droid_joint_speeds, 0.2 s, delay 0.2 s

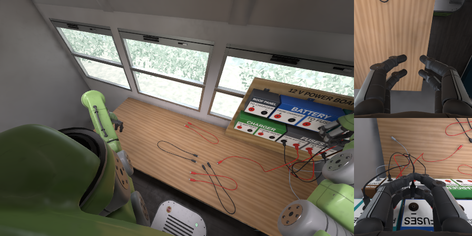R joints 26 51 51 13 113 156 -5, 598 -453 376, -2 0 -100, -4 100 0, 0, tips 18 -3 146, 18 6 147, -18 10 145, -18 -12 145. L joints 53 -18 84 49 66 -155 14, 325 525 223, 0 0 -100, -100 -2 0, 26, tips 18 21 147, 18 -21 147, -18 -21 147, -18 21 147. Torso joints 744. Base. Camera 104 31 827, 59 26 -76, 40 -92 0

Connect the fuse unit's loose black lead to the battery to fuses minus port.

[-0.03, 0.35, -0.53, 0.11, 0.12, -0.13, 0.12, 1.00, 0.000, 0.000, 0.000, 0.000, 0.000, 0.000, 0.000, 0.000, 0.000, 0.000, 0.000, 0.000, 0.00, -0.01, 0.01, 0.00, 0.00, 0.00, 0.00, 0.80, 0.000, 0.000, 0.000, 0.000, 0.000, 0.000, 0.000, 0.000, 0.000, 0.000, 0.000, 0.000, 0.000, 0.000, 0.000, 0.00]
